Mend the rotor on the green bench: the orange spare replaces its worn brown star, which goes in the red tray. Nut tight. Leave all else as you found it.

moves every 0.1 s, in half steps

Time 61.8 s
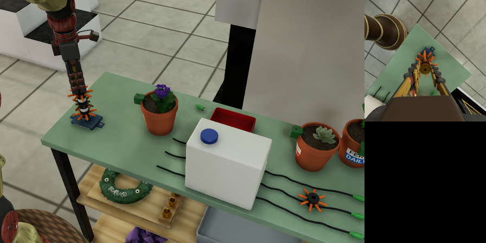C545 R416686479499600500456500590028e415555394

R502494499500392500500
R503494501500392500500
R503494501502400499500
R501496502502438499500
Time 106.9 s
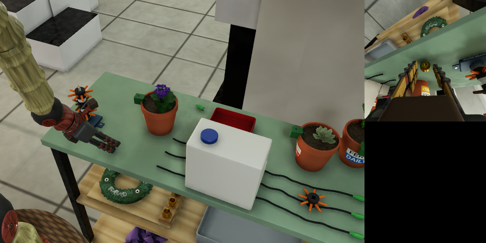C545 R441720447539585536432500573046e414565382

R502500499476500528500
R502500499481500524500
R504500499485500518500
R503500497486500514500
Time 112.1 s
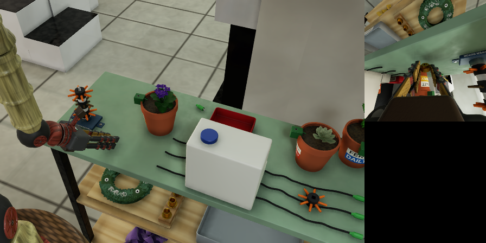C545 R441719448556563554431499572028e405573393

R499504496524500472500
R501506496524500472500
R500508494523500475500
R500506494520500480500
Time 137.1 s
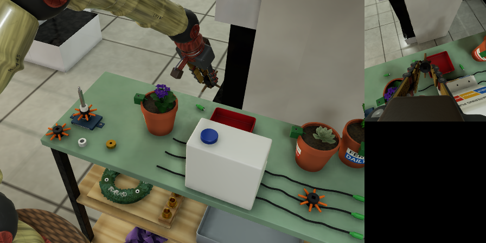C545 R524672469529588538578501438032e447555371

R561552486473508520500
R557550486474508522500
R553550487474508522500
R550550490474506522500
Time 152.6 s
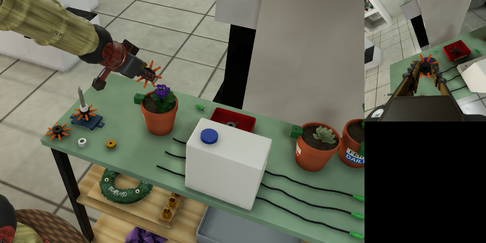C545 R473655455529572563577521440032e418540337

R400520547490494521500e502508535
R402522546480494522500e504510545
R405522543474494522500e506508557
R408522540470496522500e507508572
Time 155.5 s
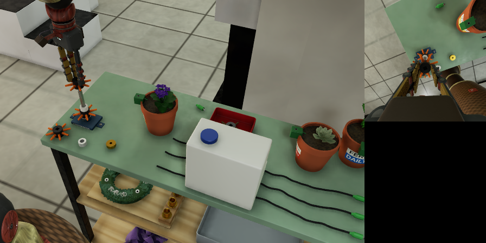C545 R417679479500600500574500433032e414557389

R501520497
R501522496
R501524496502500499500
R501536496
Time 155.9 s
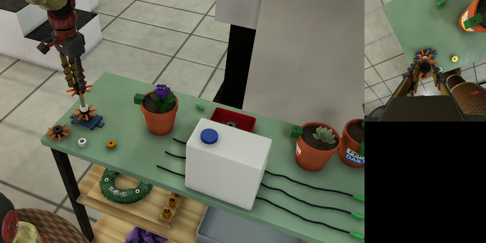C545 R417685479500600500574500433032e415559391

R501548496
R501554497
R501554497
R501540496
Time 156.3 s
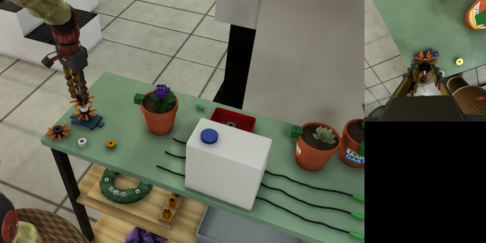C545 R417698479500600500574500433032e415564396

R501524496
R501510496
hold
R501498497
hold
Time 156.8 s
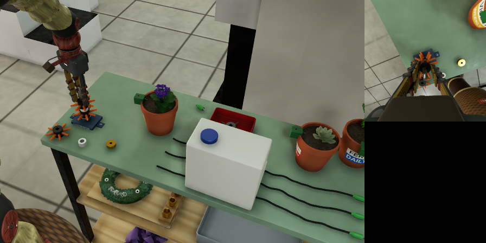C545 R417700479500600500574501433032e415565397

hold
R501498497500500500515
hold
hold
hold
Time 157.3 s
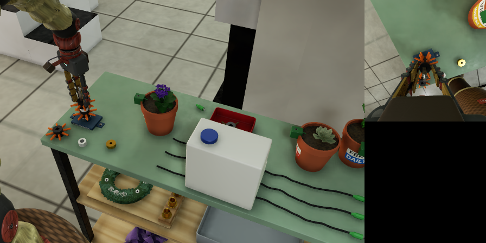C545 R417701479500600500574500433041e415566397

hold
hold
R501486496
R501472496
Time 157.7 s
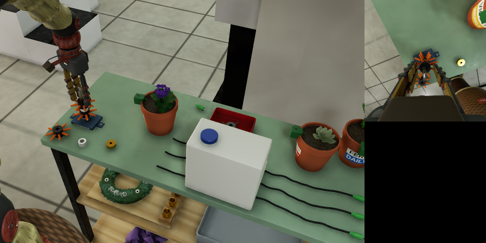C545 R417699479500600500574500433047e415565397

R501458497
R499446498
R499434498
R501426497
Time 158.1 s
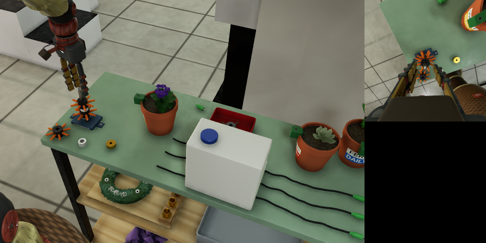C545 R417687479500600501574501433047e414560392

R501432480500494500500
R502448452500482500500
R502466429498472501500
R504484418498468501500
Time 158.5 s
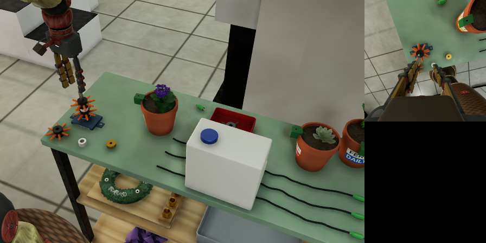C545 R417678468500600501584501445047e414553381

R504506418500466500500
R502528418499466498500
R501552434497474499500
R499576458498484501500
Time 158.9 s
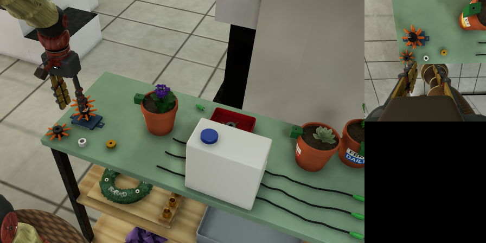C545 R418687453500600500594500465047e414549373

R501590480498492501500
R501594491
R501586496
R501572496
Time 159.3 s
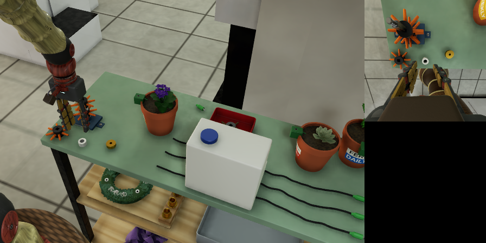C545 R418707452500600499594500467047e415558383

R501548496
R501524496
R501508497
R501502497
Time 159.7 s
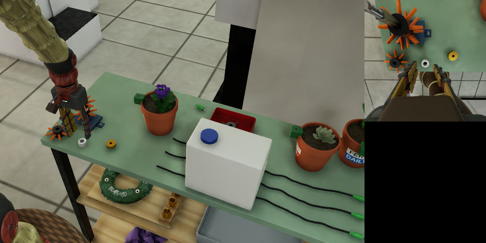C545 R418713452500600500594500467047e415561387

hold
hold
hold
R501512497
R501528496
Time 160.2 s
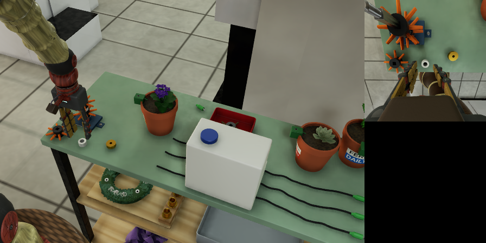C545 R418714452500600500594500467047e415562388

R501532496
R501526497
R501520496
R501512496
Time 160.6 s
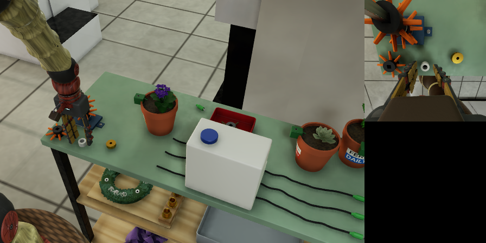C545 R418721452500600499594500467047e416566392

R501504497
R501500497
hold
hold
hold
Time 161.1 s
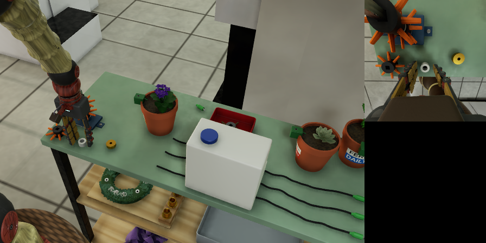C545 R418722452500600500594500467047e416567393

R501496497502500499474
hold
hold
hold
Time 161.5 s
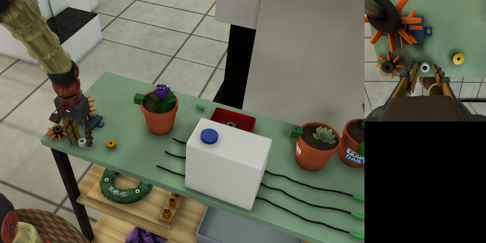C545 R418722452500600500594500467039e416567392

hold
hold
hold
hold
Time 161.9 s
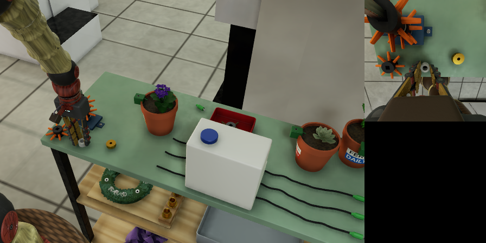C545 R418722452500600500594500467025e416567393

hold
R499496498500500500495
R499486498
R501466497
R501440496
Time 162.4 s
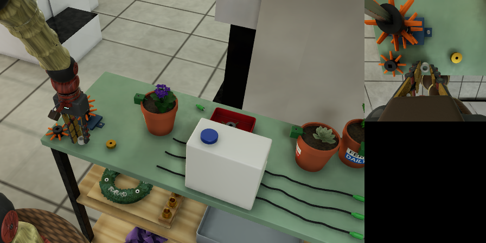C545 R418718452500600500594500467025e415565391

R501420497
R501410497
R499404498
R500402500
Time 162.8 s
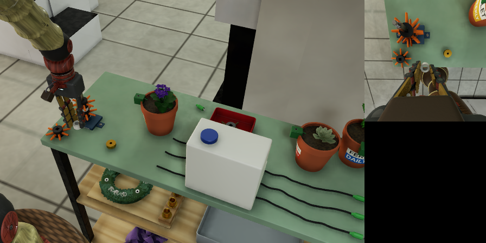C545 R418698451501600501594500467025e415555380

R500400500
R500406511
R501414532
R500434558
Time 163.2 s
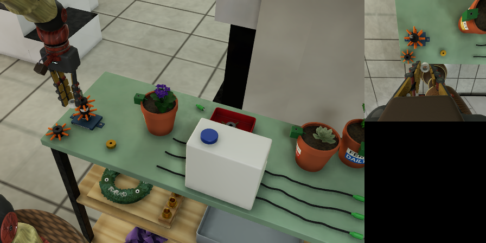C545 R418679456501600501594500467025e414548371

R499460579
R498484588
R497496586
R499506566503500501500
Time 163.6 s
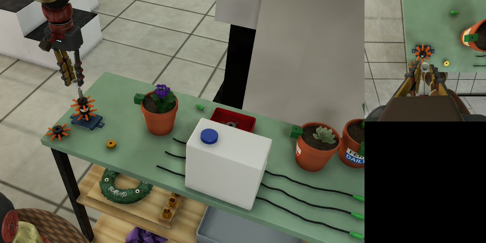C545 R417676475500600499594499467025e414553383

R499520539
R502522516
R501510502
R501500497
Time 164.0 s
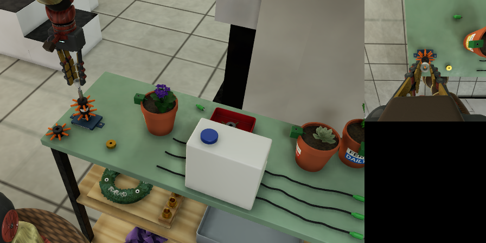C545 R417680479500600500594500467025e414557389

hold
hold
hold
hold
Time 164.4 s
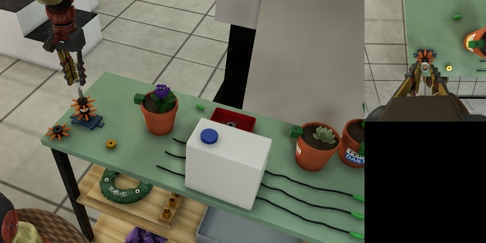C545 R417680479500600500594500467025e414557389

R501506496
R501516496
R501522497
R501522497
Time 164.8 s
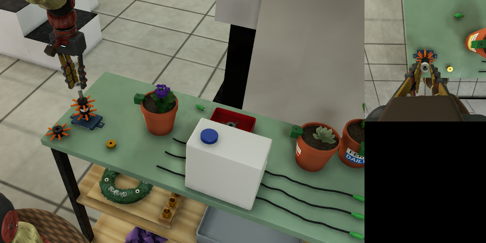C545 R417684479500600500594500467025e414559391

R501522497
R501522496
R501532496
R501542496
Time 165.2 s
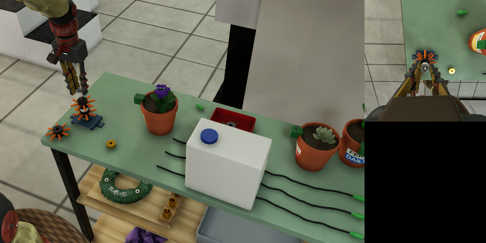C545 R417692479500600500594500467025e415561393

R501536497
R501522497
R501510497
R501504496
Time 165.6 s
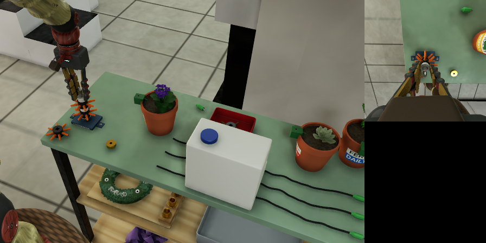C545 R417697479500600500594500467025e415564396

hold
hold
R501496497
hold
hold
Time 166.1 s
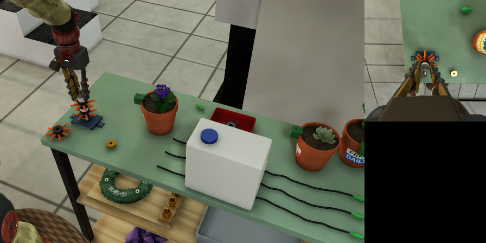C545 R417697479500600500594500467025e415564396

hold
R501498497500500500527
hold
hold
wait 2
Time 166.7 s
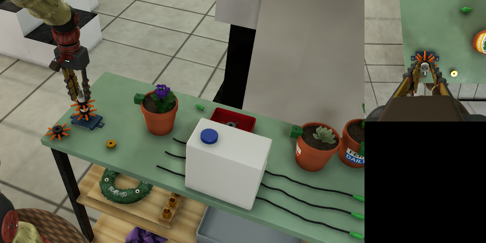C545 R417697480500600500594500467035e415564396

hold
hold
hold
R501488497
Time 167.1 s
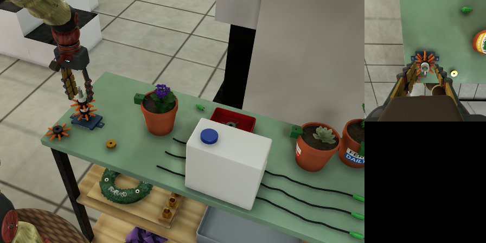C545 R417697480500600500594500467052e415564396

R501470497
R501448496
R499426496
R490420489
